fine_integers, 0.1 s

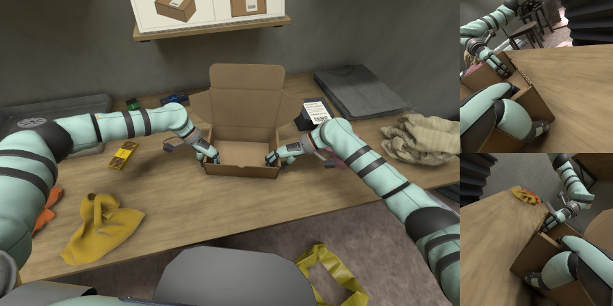R 448 -111 827, -20 21 -96, 3 98 21, 14, tips 12 32 104, 17 58 105, 3 59 104. L 434 118 817, -26 2 -97, 7 100 0, 3, tips 13 -29 104, 19 -45 103, 4 -44 104. Base. Head 6 49. Camera 126 8 1373, 56 6 -83, 10 -100 -1
44826,-11149,82679,-173,-29161,-3165,1386,1183,3222,10418,1691,5795,10460,328,5943,10431,43388,11772,81670,-1032,-28788,-189,350,1271,-2866,10359,1912,-4524,10349,392,-4428,10411,0,0,0,995,8610

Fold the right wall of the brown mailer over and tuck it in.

44929,-11100,82838,-368,-29044,-3822,56,1616,5770,9165,1671,4472,10055,341,5563,10307,43340,11734,81554,-1046,-28737,-184,0,1590,-5647,8966,1730,-3507,9857,411,-3841,10233,-2,-3,-1,1012,8594
